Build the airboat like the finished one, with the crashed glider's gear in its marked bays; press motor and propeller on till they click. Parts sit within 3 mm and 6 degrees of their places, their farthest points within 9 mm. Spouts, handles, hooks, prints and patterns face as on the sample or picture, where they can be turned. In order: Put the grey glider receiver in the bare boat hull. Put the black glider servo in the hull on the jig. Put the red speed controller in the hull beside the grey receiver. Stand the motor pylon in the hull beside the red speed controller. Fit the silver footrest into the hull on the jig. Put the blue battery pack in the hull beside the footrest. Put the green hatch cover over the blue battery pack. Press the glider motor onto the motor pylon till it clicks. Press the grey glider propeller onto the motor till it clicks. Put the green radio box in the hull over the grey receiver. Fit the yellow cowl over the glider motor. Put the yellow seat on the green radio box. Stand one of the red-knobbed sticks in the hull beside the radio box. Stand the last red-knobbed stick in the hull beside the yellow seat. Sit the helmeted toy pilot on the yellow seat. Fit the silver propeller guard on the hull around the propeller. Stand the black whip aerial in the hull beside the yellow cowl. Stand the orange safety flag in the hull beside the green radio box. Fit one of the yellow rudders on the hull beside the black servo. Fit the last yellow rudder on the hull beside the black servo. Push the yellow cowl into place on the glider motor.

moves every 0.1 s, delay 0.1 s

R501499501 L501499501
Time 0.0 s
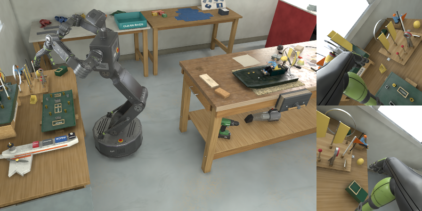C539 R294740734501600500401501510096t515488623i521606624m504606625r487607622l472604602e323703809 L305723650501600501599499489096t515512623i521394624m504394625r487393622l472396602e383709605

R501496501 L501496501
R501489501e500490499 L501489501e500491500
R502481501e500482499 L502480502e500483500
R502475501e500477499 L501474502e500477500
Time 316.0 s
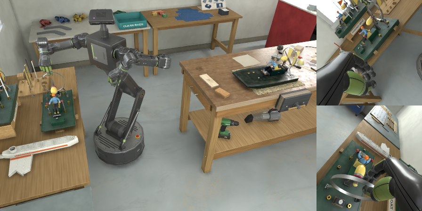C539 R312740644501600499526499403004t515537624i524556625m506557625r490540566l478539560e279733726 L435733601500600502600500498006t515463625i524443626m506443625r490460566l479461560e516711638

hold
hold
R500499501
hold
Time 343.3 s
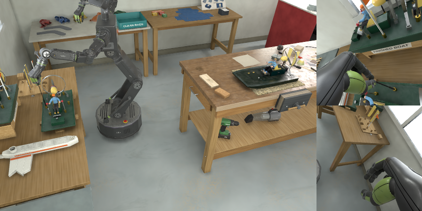C539 R309733882500600498452499412023t515528624i524566625m506566625r490540566l478539560e386701932 L298741613499600502566500575000t515461625i516447626m506456567r490458560l478459554e376718668

L502503501
hold
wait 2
Lt501497499i500503499
Lt500501500i500499500
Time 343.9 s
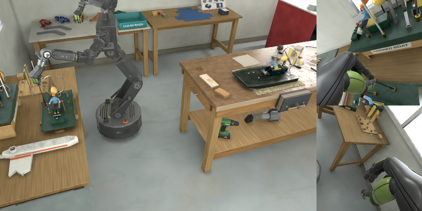C539 R309733882500600498452499412023t515528624i524566625m506566625r490540566l478539560e386701932 L299742614498600502566500575000t515461625i516447626m506456567r490458560l478459554e378718667

Lt500502500i500498500
Lt500504500i500496500
Lt500507500i499492500m500500502r500501502l500500501
Lt500504500i499494500r500502503l501501503
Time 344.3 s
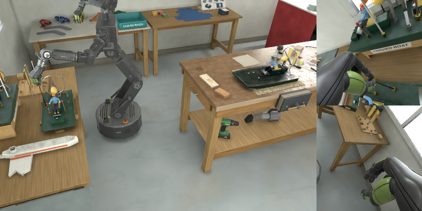C539 R309733882500600498452499412023t515528624i524566625m506566625r490540566l478539560e386701932 L299743614498600502566500575000t515464625i516444626m506456567r490458560l478459554e378718667

Lt500501500m500500502r500501505l501502503
Li500500499m500500502r500500504l501501503
L501496501m500500502r500500502l500500502
L501491500m500500502r500500502
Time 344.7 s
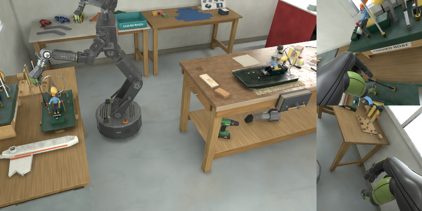C539 R309733882500600498452499412023t515528624i524566625m506566625r490540566l478539560e386701932 L299742614498600502566500575004t515467625i516440625m507456570r490460565l479461559e378718667

L501487500t500493500i500503501m500500504l500500501
L501485500
L501489500t500493499i501505500
L501495500t500495499i501507499
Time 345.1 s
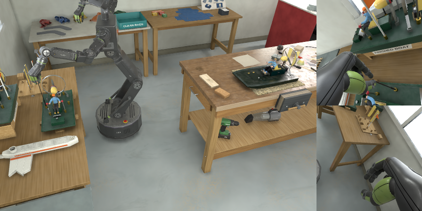C539 R309733882500600498452499412023t515528624i524566625m506566625r490540566l478539560e386701932 L299738613498600502567500575000t515461625i516443626m507456574r490460566l479461559e376717668

Lt500495499
L501500501t500492497i501508497m500500497r500500498l500500498
Lt500493498i501507498r500500497l501500497
Lt501495499i501504499m500500497r500500497
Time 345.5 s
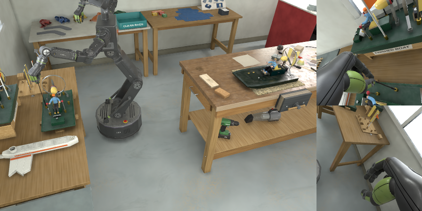C539 R309733882500600498452499412023t515528624i524566625m506566625r490540566l478539560e386701932 L299738613498600502566500575000t515458624i516447625m507456573r490460565l478461558e376717668

Lt501496499m500500497r500500497l501499498
Lt501495499m500500497l500499498
L501501500t500496498r500499498
L501503500
L501504501
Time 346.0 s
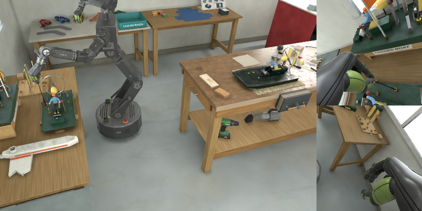C539 R309733882500600498452499412023t515528624i524566625m506566625r490540566l478539560e386701932 L299738613498600502567500575000t515458624i517446626m507456569r490460561l479460555e376717668

L501505502t501496499i501505498
L501506501t501493498i501507497m500500499
L501506501r500499499l500500499
L500506501m500500499
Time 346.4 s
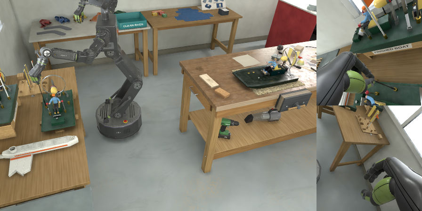C539 R309733882500600498452499412023t515528624i524566625m506566625r490540566l478539560e386700932 L299740613498600501566500575000t515456624i517448625m507456568r490459561l479460555e377718668

L500506500m500500499r500499499
L500506500
L501505500
hold
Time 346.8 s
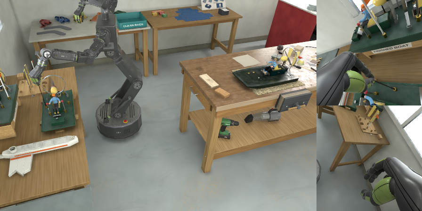C539 R309733882500600498452499412023t515528624i524566625m506566625r490540566l478539560e386701932 L299742613498600502566500575000t514456623i517448625m507456567r490458560l478460554e378718667

Lr499500499
hold
hold
L500498500t502493498i501508497m500500499l500500499
L500495500500500500500t502494499i501507498
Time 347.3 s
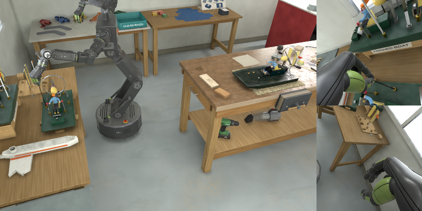C539 R309733882500600498452499412023t515528624i524566625m506566625r490540566l478539560e386701932 L299742613498600502566500575000t514456624i517447625m507456567r490458559l478460554e378718667

L500493500
L501492500t502492497i501509497
L501494501t502491496i501510496m500499499r500499499l501499499
Lt503490496i502511496m500499498r500499498
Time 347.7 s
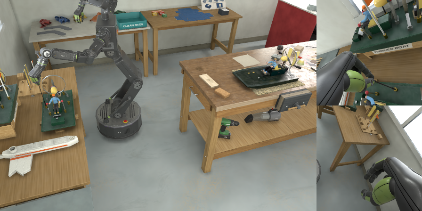C539 R309733882500600498452499412023t515528624i524566625m506566625r490540566l478539560e386701932 L299740613498600502567500575000t513456624i516447626m507456566r490458559l478460553e377718668

L501498501t503490497m500499498r500499498l500499498
Lm500500498
Lr500500499
Lt502496499i500504499
L500494502t502497499m500500502r500501501l501500501
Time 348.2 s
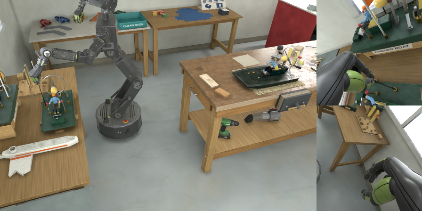C539 R309733882500600498452499412023t515528624i524566625m506566625r490540566l478539560e386701932 L299740613498600502566500575000t514456624i517447626m507455563r490457557l478459551e377718668

L498486505m500500503r500501502l501501502
Re500500500 L492484516500501500500m500501503r500501503l501501503e496494501
L483489532500503500500m500501502
L475496544500505500500m500500502
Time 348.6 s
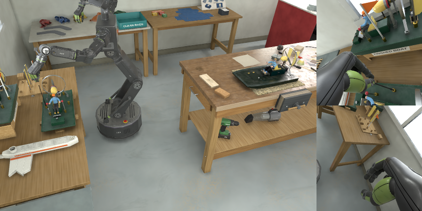C539 R309733882500600498452499412023t515528624i524566625m506566625r490540566l478539560e386701932 L295735620497600502568500573000t514457624i517447626m507456566r490458560l479460554e376716668

L471500551500506500500i501504498r500500501
L470502553500507500500m500500501l500500501
L470502553500507500500t501497498
L470502553500508500500
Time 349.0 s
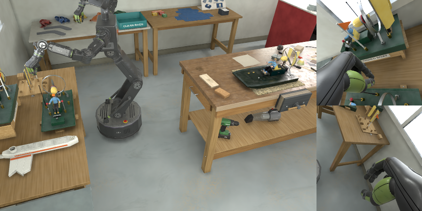C539 R309733882500600498452499412023t515528624i524566625m506566625r490540566l478539560e386701932 L284736639498600501574501568000t514457624i517446626m507456568r490458560l478460555e373718668

L471501553500508500500i500503499
L471501553500508500500i500503499e476499507
L471500553500508500500
L471499553500509500500
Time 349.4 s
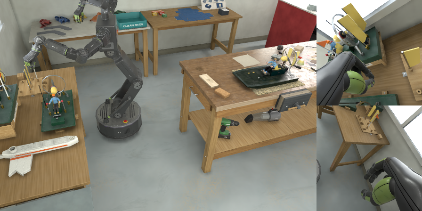C539 R309733882500600498452499412023t515528624i524566625m506566625r490540566l478539560e386701932 L271737661498600501581501559000t514458623i517447625m507456568r490458561l478460555e364719671

L472500553500509500500
L472500553500509500500
L473501554500508500500
L473503554500508500500
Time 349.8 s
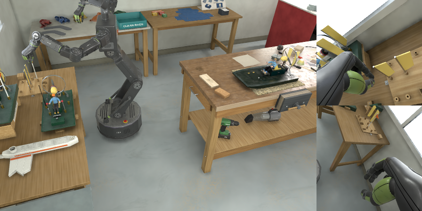C539 R309733882501600498452499412023t515528624i524566625m506566625r490540566l478539560e386701932 L259738684499600501588500547000t514458623i517447625m507456568r490458561l478460555e351719677

L474507553500509500500t501497499
L476513550500508500500e474503521
L479519546500507500500e478506520
L483519539501506501500e482506517
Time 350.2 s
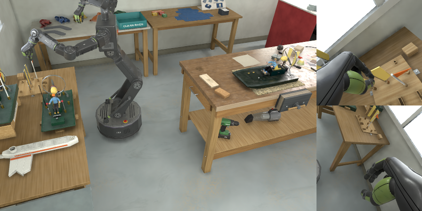C539 R309733882501600498452499412023t515528624i524566625m506566625r490540566l478539560e386701932 L248742706500600501593500537000t514458623i517447625m507456568r490458561l478460555e338721686

L488518529501504500500
L494512517
L498505506
L501500500500500501500
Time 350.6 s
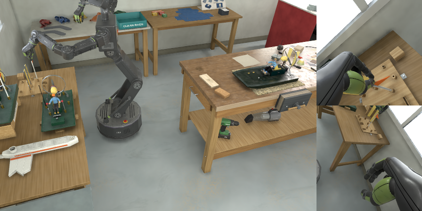C539 R309733882501600498452499412023t515528624i524566625m506566625r490540566l478539560e386700932 L243749718500600502595499532000t514458623i517447625m507456568r490458561l478460555e332723692

hold
hold
Lt501499500i500499501m500500501
Lt501511502i500486503m499501511
Lt499531503i501470503m498494534r500501502l501500501
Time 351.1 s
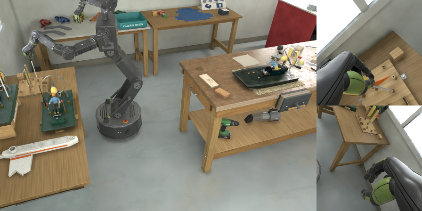C539 R309733882500600498452499412023t515528624i524566625m506566625r490540566l478539560e386700932 L243749717500600501595500532000t514458624i517445626m507456569r490458561l478460555e332723692

Lt500545501i504454498m499459552r500502503l501501502
Lt501544497i505465497m500444544r500501505l501502503
Li506481496m501453520r500501503l500501503
Li504491498m502477503r500500502
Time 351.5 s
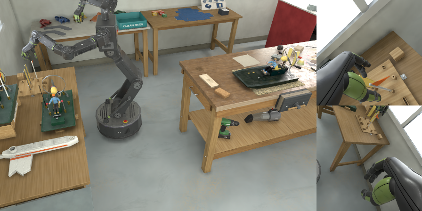C539 R309733882500600498452499412023t515528624i524566625m506566625r490540566l478539560e386700932 L243749717500600501595500532073t514500626i520402627m504423623r490460564l479461557e332723692

Lm501487499l500500501
Ll500500501
Lt500489502i500512501m500511500
L501498500t500488502i499517502m500512500
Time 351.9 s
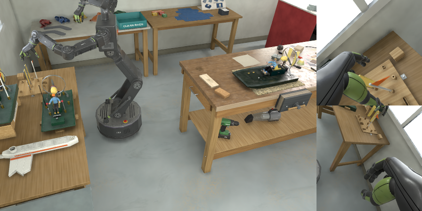C539 R309733882500600498452499412023t515528624i524566625m506566625r490540566l478539560e386700932 L243749717500600501595500532096t515513623i524394624m506396625r490460566l478461559e332723692

Lt500485501i499515501m500511500
Lt500489500i500511500m500512500
L501499499t500490500i500510500m500512500
Lt500489500i500511500m500512500
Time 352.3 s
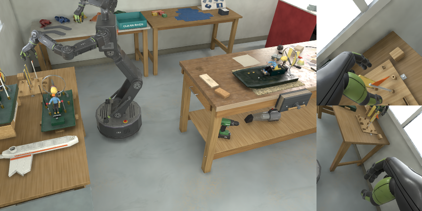C539 R309733882500600498452499412023t515528624i524566625m506566625r490540566l478539560e386700932 L243749718500600501595500532070t515496625i523413626m506411626r490460566l478461560e332723692

Lt500489500i500511500m500512500
Lt500491500i500512500m500512500
Lt500491500i500513500m500513500
Lt500490500i500506500m500506500
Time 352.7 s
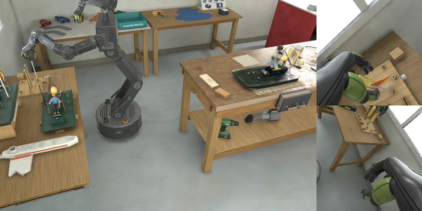C539 R309733882500600498452499412023t515528624i524566625m506566625r490540566l478539560e386700932 L243749718500600501595500532042t515484625i524427626m506427626r490460566l478461560e332723692

Lt500489500i500505500m500505500
Lt500498499i500504499m500503499
Lt500495498i500506498m500506498r500499498l501499499
Lt500498499i500502499m500501499r500499500l501500500
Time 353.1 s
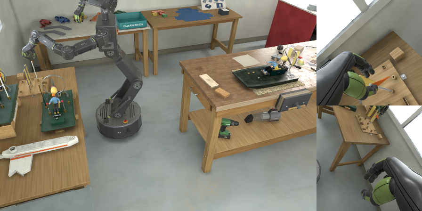C539 R309733882500600498452499412023t515528624i524566625m506566625r490540566l478539560e386700932 L243749718500600501595500532023t515473625i524436626m506436626r490460566l478461560e332723692

Lt500493499i500502500m500501500r500500499l500500499
Lt501491499i499503500m500502500r500500497l500500497
Lm500503499r500500497l501500497
Lt500502501i500498501m500499501r500500502l500500502
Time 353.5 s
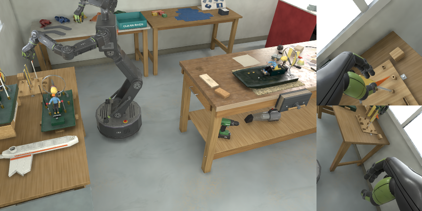C539 R309733882500600498452499412023t515528624i524566625m506566625r490540566l478539560e386700932 L243749718500600501595500532013t515468623i523440625m506438625r490460564l479461558e332723692

Li501495501m500497501r500500502l500500502
L501498499r500500502l500500502
Lr500500501l500500501
hold
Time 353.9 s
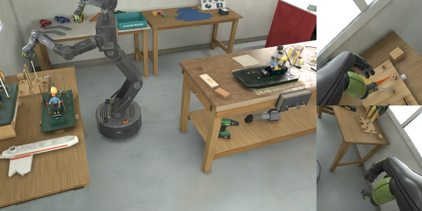C539 R309733882500600498452499412023t515528624i524566625m506566625r490540566l478539560e386700932 L243749717500600501595500532017t516469624i524437625m506437625r490460565l479461559e332723692

Lr500500501
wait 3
L502500500
hold
L501500499
hold
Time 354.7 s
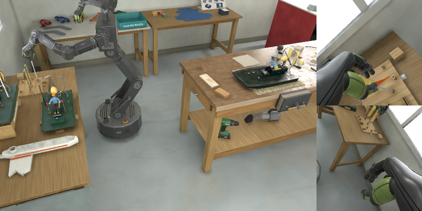C539 R309733882500600498452499412023t515528624i524566625m506566625r490540566l478539560e386700932 L243749718500600501595500532018t515469624i524436625m506437625r490460566l478461560e332723692

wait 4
L502499498
hold
hold
hold
